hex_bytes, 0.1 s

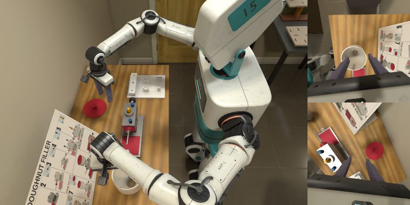R -278 845 682, -6 100 -1, -75 -4 66, 58. L -173 838 283, 0 100 0, -100 0 -9, 75. Base. Camera 1864, -3 80 60, 100 4 0

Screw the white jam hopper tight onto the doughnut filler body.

8438C88CF7B28889858C17EE7CA8157FD802572691800800800
